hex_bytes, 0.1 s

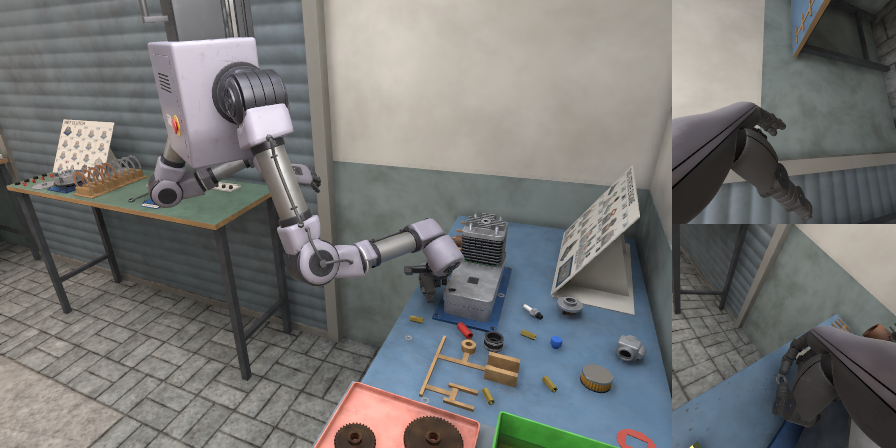R 212 696 1007, -1 100 5, 5 -4 100, 4, tips 15 31 108, 22 57 110, 5 44 65, -12 41 58, -27 38 53. L -153 538 1465, -11 74 67, -96 8 -25, 96, tips 15 12 123, 26 -105 124, 5 -106 125, -16 -106 122, -40 -102 103. Base. Camera 707, -2 42 91, 100 6 0

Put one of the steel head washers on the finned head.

7E281F753800800800FFF80080080080080080080080D7F67FE80D7E77FF8037F2800800800800800800000800800800800800800800800800800800800800800800800800800
